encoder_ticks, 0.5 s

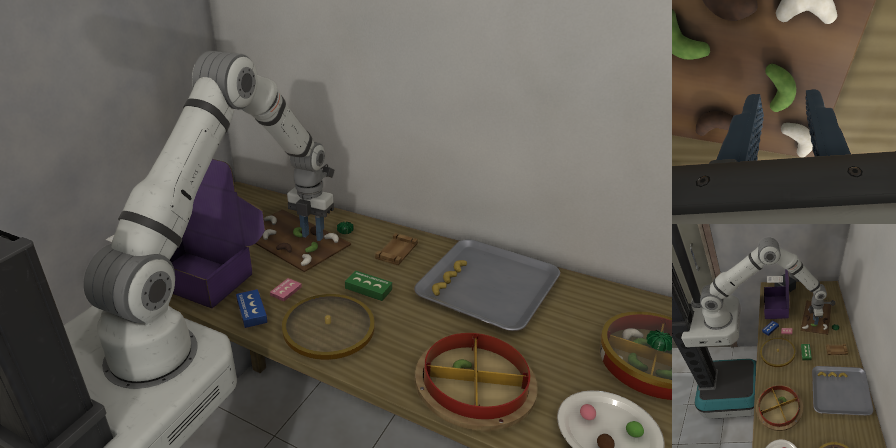R joints -2 46 94 0 40 0, 640 23 57, 0 1 -100, 4 -100 -1, 32. Torso joints 519. Base. Camera -420 -696 835, 74 45 -51, 50 -87 -4
2024,2570,3121,2054,2500,2042,32,519,0,0,2048

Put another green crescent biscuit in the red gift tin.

2022,2604,3124,2053,2458,2050,32,519,0,0,2048
